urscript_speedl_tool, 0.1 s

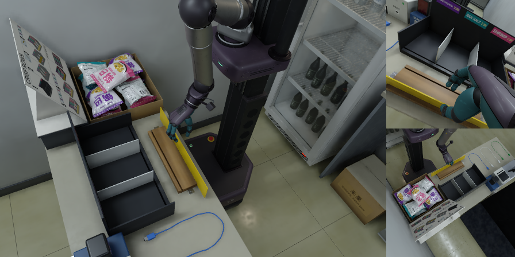R 29 946 727, 11 97 -20, -89 0 -45, 37, tips 15 21 124, 24 73 125, 7 73 125, -10 40 66, -21 39 60. Base. Camera 1896, 6 77 63, 100 -8 0

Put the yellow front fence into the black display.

speedl(in_tool([-0.017, -0.002, 0.126, 0.00, 0.00, 0.00]), a=5)
rq_move(156)
set_thumb([0.000, 0.000, 0.000])
set_index([0.000, 0.000, 0.000])
set_middle([0.000, 0.000, 0.000])
set_ring([0.000, 0.000, 0.000])
set_little([0.000, 0.000, 0.000])
set_base([0.000, 0.000, 0.00])
